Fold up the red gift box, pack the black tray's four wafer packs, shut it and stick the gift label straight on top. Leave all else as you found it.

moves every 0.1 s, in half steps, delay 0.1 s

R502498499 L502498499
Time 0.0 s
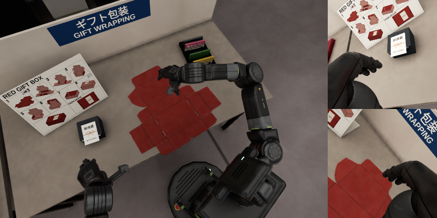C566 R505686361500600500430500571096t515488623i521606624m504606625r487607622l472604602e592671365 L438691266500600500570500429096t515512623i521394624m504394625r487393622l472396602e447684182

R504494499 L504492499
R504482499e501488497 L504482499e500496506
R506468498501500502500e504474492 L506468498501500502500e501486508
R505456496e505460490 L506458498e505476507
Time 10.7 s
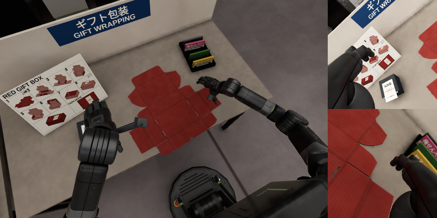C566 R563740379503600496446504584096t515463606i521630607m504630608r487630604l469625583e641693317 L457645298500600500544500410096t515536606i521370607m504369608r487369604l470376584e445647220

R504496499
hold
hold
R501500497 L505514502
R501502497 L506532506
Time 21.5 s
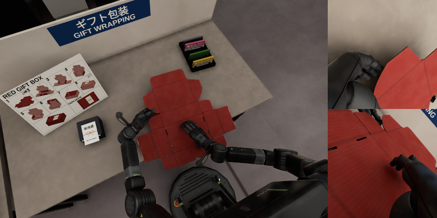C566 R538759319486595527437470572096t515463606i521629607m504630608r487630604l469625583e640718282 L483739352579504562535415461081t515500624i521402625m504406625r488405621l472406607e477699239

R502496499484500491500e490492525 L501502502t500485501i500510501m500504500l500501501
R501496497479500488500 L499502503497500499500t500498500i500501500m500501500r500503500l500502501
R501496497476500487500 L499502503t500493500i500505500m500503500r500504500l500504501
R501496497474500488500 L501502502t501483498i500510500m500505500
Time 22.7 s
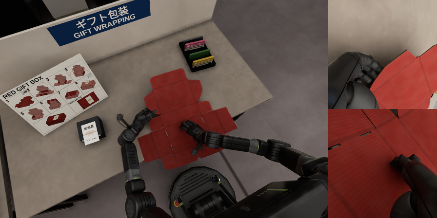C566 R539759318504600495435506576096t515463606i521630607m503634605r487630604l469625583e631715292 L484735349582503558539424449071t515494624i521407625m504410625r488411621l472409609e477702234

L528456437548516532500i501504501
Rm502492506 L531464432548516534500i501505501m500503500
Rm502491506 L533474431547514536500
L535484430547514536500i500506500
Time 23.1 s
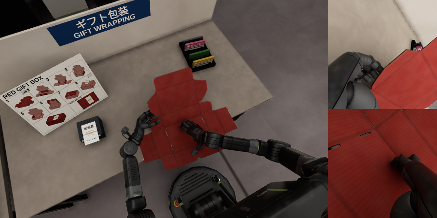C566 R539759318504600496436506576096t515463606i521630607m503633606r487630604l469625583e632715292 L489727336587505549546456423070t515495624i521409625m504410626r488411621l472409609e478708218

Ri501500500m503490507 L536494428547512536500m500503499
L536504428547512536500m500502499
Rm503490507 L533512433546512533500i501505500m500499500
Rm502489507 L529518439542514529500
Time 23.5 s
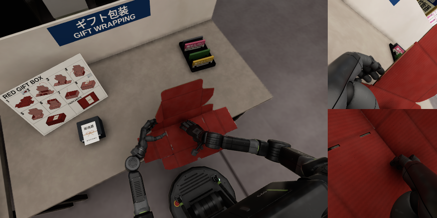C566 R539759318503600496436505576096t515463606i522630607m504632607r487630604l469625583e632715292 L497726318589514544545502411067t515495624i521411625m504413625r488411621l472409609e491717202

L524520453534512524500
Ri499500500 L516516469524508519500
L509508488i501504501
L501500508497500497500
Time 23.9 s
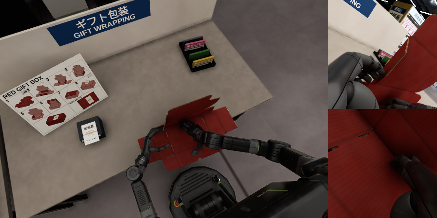C566 R539759318503600496436505576096t515463606i521630607m504631608r487630604l469625583e632716291 L500729310589518542537527411068t515495624i521412625m504412625r488411621l472409609e498719199

Rm501490506 L493494528483496487500
L486490543472494480500i501502500e461486516
L481496549466492482500
Rm501489506 L479510548464492489500i499501500
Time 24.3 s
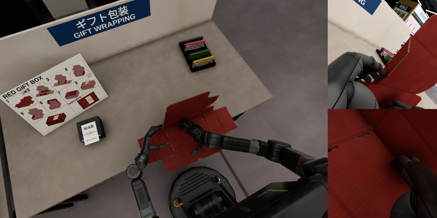C566 R539759318503600496436505576096t515463606i521630607m504631608r487630604l469625583e632716292 L499728314589515543541515410067t515495624i522414626m504412625r488411621l472409609e494718201

L483530536470494506500i499501500
L487548517479500525500i499501500
L490550501484502538500i499501500
L485540495480502545500i499501500
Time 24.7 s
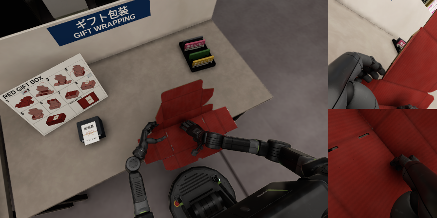C566 R539759318503600496435505576096t515463606i521630607m504631608r487630604l469625583e632716292 L495734321587527542544499410068t515495624i522413626m504411625r488411621l472409609e486714205

L481526494478500550500i499499500
R505516496492500494500 L480520492477500553500i500498500
Rm501489506 L482516492477500553500
L484512491475500554500
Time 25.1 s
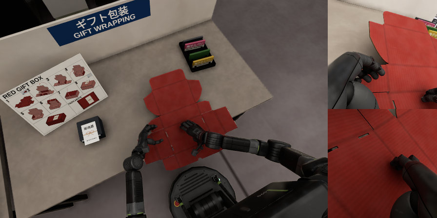C566 R538759318503600496435505576096t515463606i521630607m504631608r487630604l469625583e632716292 L491743318569565533543500410068t515495624i521412626m504411625r488411621l472409609e474706203

L490508491474500552500
L494506489476500551500
L516506492477500549500
L544500499481500541500
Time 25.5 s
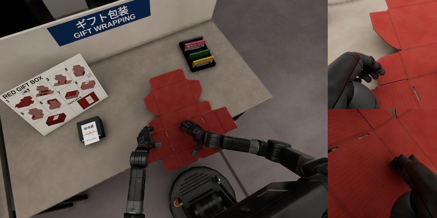C566 R538759318503600496435505576096t515463606i521630607m504630608r487630604l469625583e632716291 L488746316543588520543500410068t515495624i521412626m504411625r488411621l472409609e473705205

L562498514484500533500
L564500530487500528500
L560502542488500526500
L555504548488502521500
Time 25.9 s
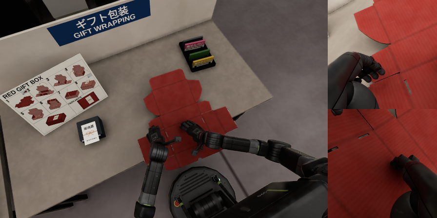C566 R539759318503600496435505576096t515463606i521630607m504631608r487630604l469625583e632716292 L498746317519598509543500410068t515495624i521412626m504411625r488411621l472409609e480710215

L548504544492502518500
L534506537494500513500
L521506522496500508500
hold
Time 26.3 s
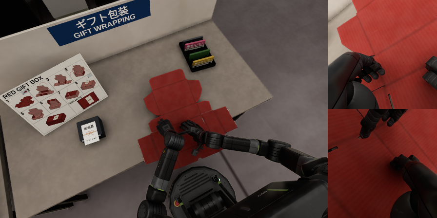C566 R539759318503600496435505576096t515463606i521630607m504630608r487630604l469625583e632716292 L507748326506600503543500410068t515495624i521412626m504411625r488411621l472409609e488712229

L501500502
hold
hold
hold
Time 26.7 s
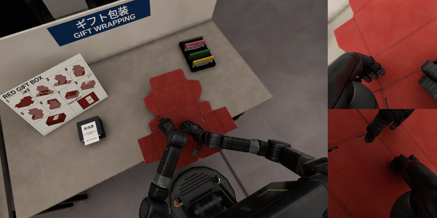C566 R539759318503600496435505576096t515463606i521630607m504630608r487630604l469625583e632716291 L508748327505600502543500410068t515495624i521412626m504411625r488411621l472409609e489712230

hold
L499502503
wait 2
L498498501t500498500m500501500r500501500l500501500
L487492505497502499500t500497500r500503500l500503501
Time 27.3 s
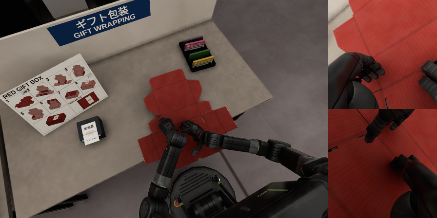C566 R539759318503600496435505576096t515463606i521630607m504630608r487630604l469625583e632716292 L508748328505600502543500410068t515494624i521412626m504412625r488411621l472410609e489712231

L472484510492504496500t500491500i500503500m500502500r500505500l500504500
Rm500489506 L459476515490508495500t499497500i500501500m500502500r500502500
L451474518487510494500t499496500i500504500m500505500r500505500l500504500
L442478521483508493500t500498500i500504500m500505500l500503500
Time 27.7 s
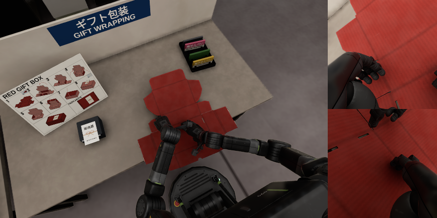C566 R538759318503600496435505576096t515463606i521630607m504630608r487630604l469625583e632716292 L501744330508600495538492408059t515489624i521414626m504415625r488416621l472415609e485707235

L434484524479506495500t500496500i500504500m500505500r500505500l500505500
L428494526476504494500t500496500i500504500m500505500r500505500l500504500
L423502530475502494500i500505500m500505500
L431514527473500495500i500505500
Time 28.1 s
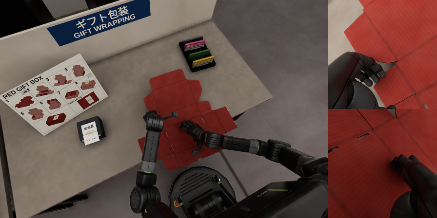C566 R538759318503600496435505576096t515463606i521630607m504630608r487630604l469625583e632716292 L485743335512597478534475410049t515484624i521420626m504421625r488422621l472420609e481698246

L447526523475500496500t500494500
L471540513480500497500t500499500
L495548504487500498500t500501500
L511536490494500500500
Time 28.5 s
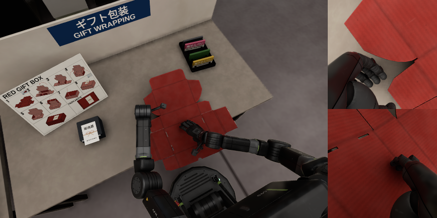C566 R538759318503600496435505576096t515463606i521630607m504630608r487630604l469625583e632716292 L479749337515592464533461414044t515482624i521423626m504423625r488423621l472420609e483692255

L517512481
Rm501491507 L515496469
L515490465505500502500
R507516495 L515486459510500503500
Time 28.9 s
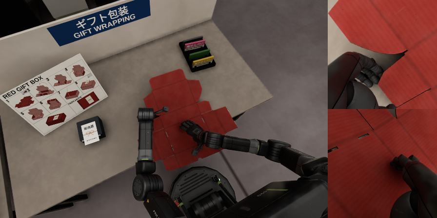C566 R538759318503600496435505576096t515463606i521630607m504630608r487630604l469625583e632716291 L482752333514592463533460414045t515483624i521423626m504423625r488423621l472420609e484694253

Rm501490506 L517486458511500502500e473526437
L519488457514500503500e477522436
Rm501490505 L517490464514500503500i500503500e484520442
L511492477509500501500
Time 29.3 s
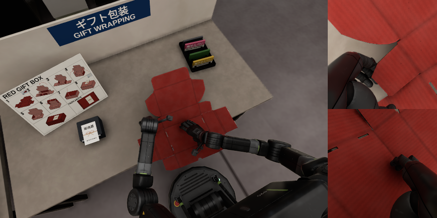C566 R539759318503600496435504576096t515463606i521630607m504630609r487630604l469625583e632716291 L485749325512595473534470411046t515483624i521421626m504423625r488423621l472420609e479700240

Rm501491505
Li500503499
hold
hold
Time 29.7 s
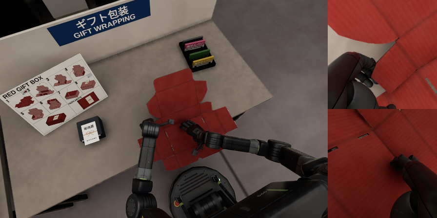C566 R539759318503600496435505576096t515463606i521630607m504630608r487630604l469625583e632716291 L485748323512596475534472410045t515483624i521423625m504423625r488423621l472420609e478702235

hold
L507496489503500501500
L513494478t500503500i501497501m500497500r500497500l500497500
L520492467507500502500t500505500i501495501m500495500r500495500l500496500
Rm500491505 L522490467510500503500i500495501
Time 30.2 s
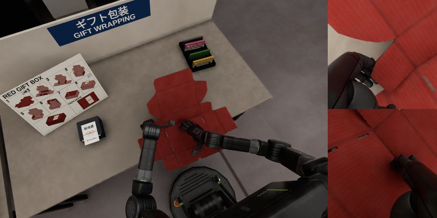C566 R539759318503600496435505576096t515463606i521630607m504630608r487630604l469625583e632716291 L487748321511596476535474410047t515484624i521422625m504422625r488422621l472419609e477703233

L526492472511500502500
L527492480511500502500t500502500i500498500m500498500r500498500l500498500
L530492494514500503500t500505500i500495500m500495500r500495500l501498500
L534492507514500503500t500503500i500497500m500497500r500497500l500497500
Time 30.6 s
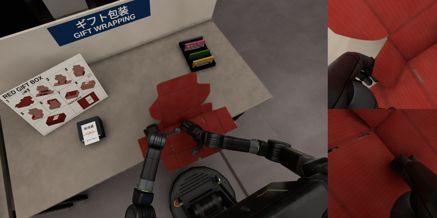C566 R538759318503600496435505576096t515463606i521630607m504631608r487630604l469625583e632716291 L492746315509598484536482408056t515488624i521416626m504418625r488417621l472415609e477705225

L542494521514500503500t500505500i500495499m500495500r500495500l500495500
L543498531515500505500i501496499
Rm501490505 L542502540512500504500
L539508543511500502500i501499500
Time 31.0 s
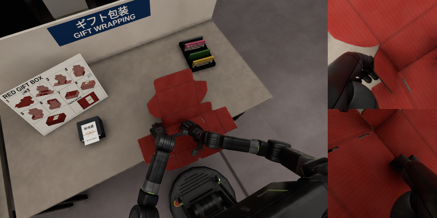C566 R538759318503600496435505576096t515463606i521630607m504631608r487630604l469625583e632716291 L499745319506600495536493407068t515494624i521410625m504412625r488412622l472410609e481708225

L538514546509500501500
L539518543507502502500i501501501
L534520537
L526520525i501502501
